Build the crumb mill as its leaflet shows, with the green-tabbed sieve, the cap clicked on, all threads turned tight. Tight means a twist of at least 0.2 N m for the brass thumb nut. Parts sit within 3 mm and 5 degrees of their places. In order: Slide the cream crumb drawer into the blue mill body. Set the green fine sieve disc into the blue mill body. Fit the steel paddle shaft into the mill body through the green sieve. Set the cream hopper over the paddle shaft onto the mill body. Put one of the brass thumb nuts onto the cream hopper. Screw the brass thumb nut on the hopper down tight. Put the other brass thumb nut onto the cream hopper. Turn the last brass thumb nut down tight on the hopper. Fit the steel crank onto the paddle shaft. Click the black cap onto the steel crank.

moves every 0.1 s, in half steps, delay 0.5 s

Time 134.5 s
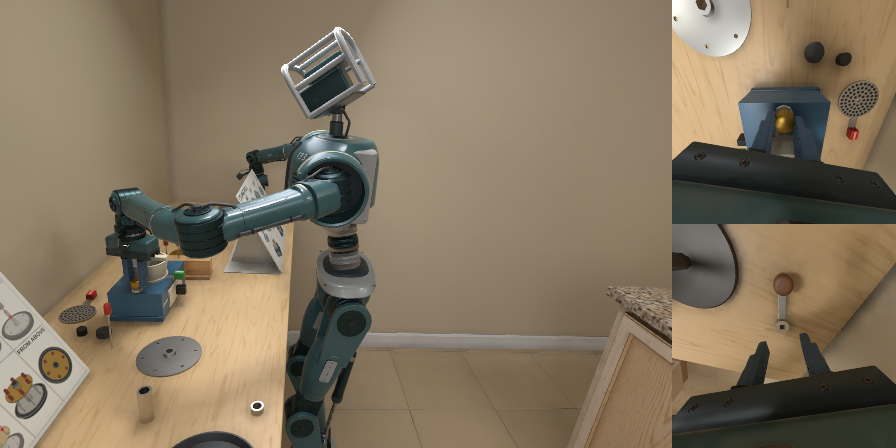C519 R421637703514598511436500577044e472562656 L382627467500600501407500536025e440567419

L497500503499616504500e498490500
L497500503501614504500
L497500503500614502500
L497500503500614502500
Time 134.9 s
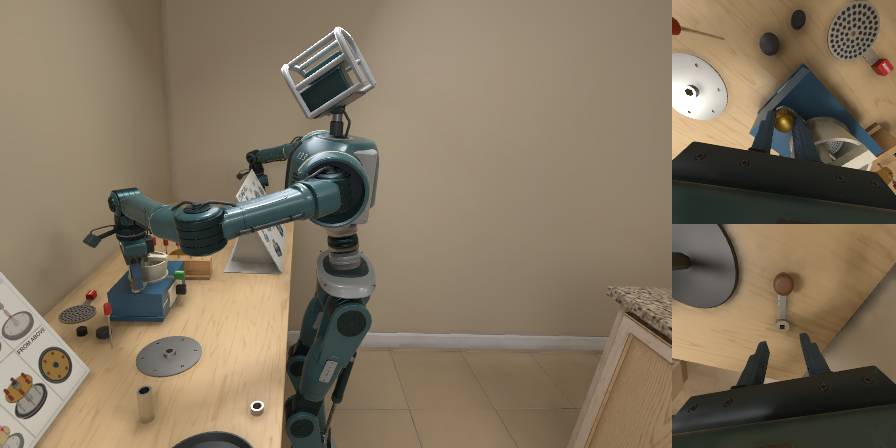C519 R421637703514598511436500577044e472562656 L382627466502600501461500592025e440566419

L497500505500614502500
L497500505502614501500
L497500505502614501500
L497500505502612501500e501492498
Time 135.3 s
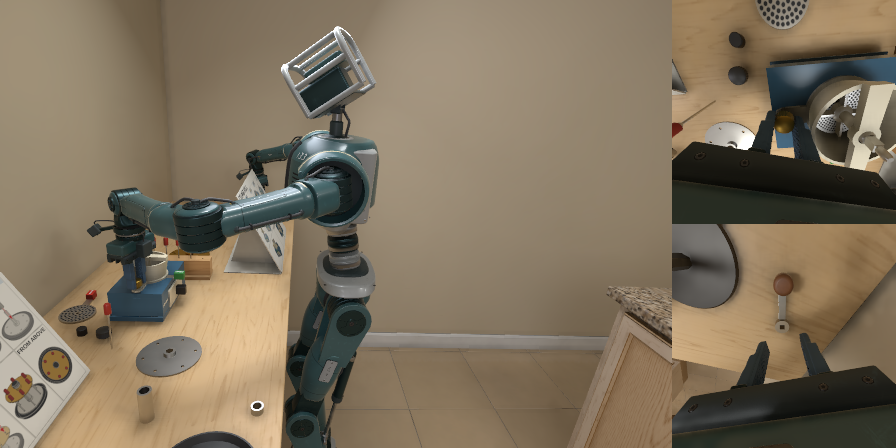C519 R421637703514598511436500577044e472562655 L382627466502600500543500590025e439565420

L497500505502612501500
L497500505502612501500
L497500505502614500500
L499500504502606500510
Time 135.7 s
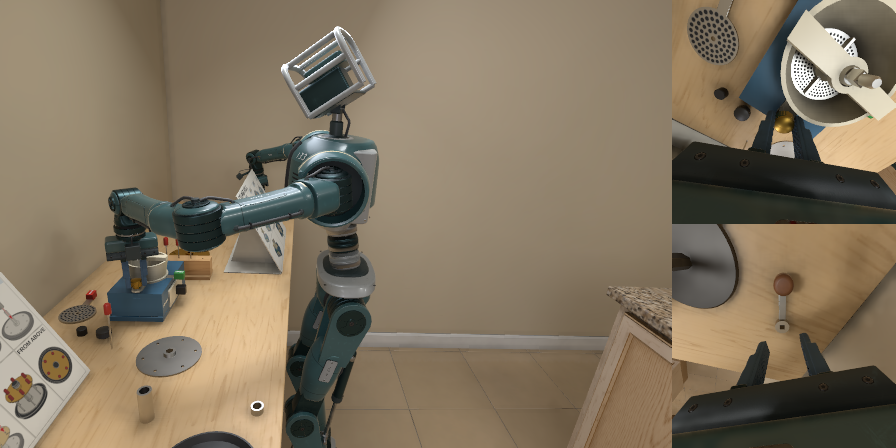C519 R421637703514598511436500577044e472562655 L382627466501600499596500529025e439564420

L499500504502566500505
L499500502502526500500
hold
L501498504
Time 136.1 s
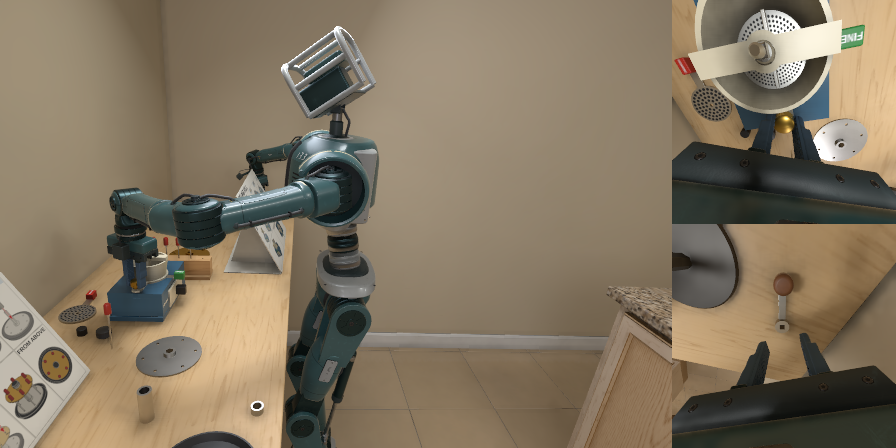C519 R421637703514598511436500577044e472561655 L382628466500600498586499449025e439563419

L501488504
L500478502500492500500
L501480504500454500500
L500490502500412500500
